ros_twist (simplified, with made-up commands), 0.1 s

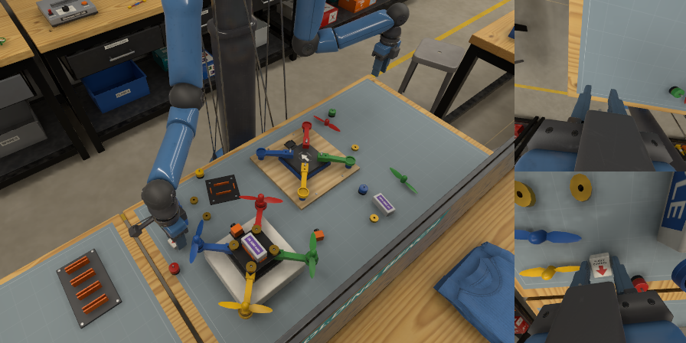R 461 -469 819, 0 0 -100, 96 28 0, 42. L 191 480 910, 0 0 -100, 18 -98 0, 33. Base. Camera 984 -478 1720, -55 29 -78, 47 88 0

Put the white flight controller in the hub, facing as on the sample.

right_twist: {linear: {x: 0.000, y: 0.000, z: 0.000}, angular: {x: 0.00, y: 0.00, z: 0.00}}
right_gripper: {position: 0.002}
left_twist: {linear: {x: 0.000, y: 0.000, z: 0.000}, angular: {x: 0.00, y: 0.00, z: 0.00}}
left_gripper: {position: 0.033}
cmd_vel: {linear: {x: 0.000, y: 0.000}, angular: {z: 0.00}}
